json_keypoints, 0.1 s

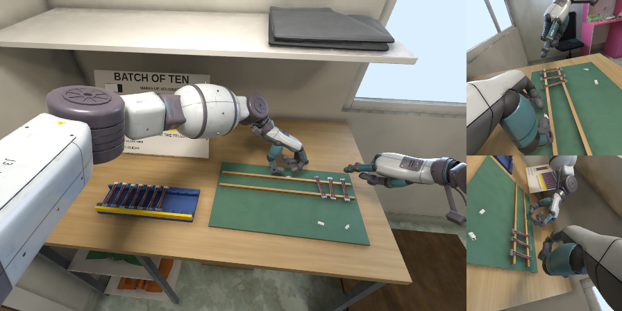R 628 -429 93, 41 -10 -91, 57 80 17, 0, tips 44 96 117, 40 136 150, 8 49 80. L 706 -187 30, -37 -6 -93, -7 100 -4, 9, tips 25 -37 133, 26 -79 135, 9 -54 93. Base. Head 0 46. Camera 203 1 630, 70 0 -72, 0 -100 0
{"right": {"points": [578.9, -417.1, 201.3, 622.6, -437.2, 90.9, 634.1, -421.2, 94.3], "thumb": [44.5, 95.8, 117.1], "index": [40.0, 136.0, 149.8], "middle": [7.7, 49.4, 80.4]}, "left": {"points": [750.1, -178.9, 141.1, 704.9, -172.4, 29.2, 706.8, -201.1, 30.4], "thumb": [24.5, -37.3, 133.4], "index": [26.2, -78.9, 135.1], "middle": [8.8, -54.0, 93.0]}, "base": [0.0, 0.0, 0.000], "head": [-0.001, 0.798]}

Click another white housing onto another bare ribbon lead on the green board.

{"right": {"points": [578.9, -417.6, 200.8, 622.6, -437.6, 90.4, 634.1, -421.6, 93.8], "thumb": [44.5, 96.3, 117.6], "index": [40.0, 136.3, 150.1], "middle": [7.7, 49.4, 80.3]}, "left": {"points": [750.4, -180.2, 138.3, 704.9, -174.3, 26.5, 706.8, -202.9, 27.8], "thumb": [24.6, -37.1, 133.3], "index": [26.2, -78.8, 135.1], "middle": [8.8, -54.1, 92.4]}, "base": [0.1, 0.0, 0.000]}
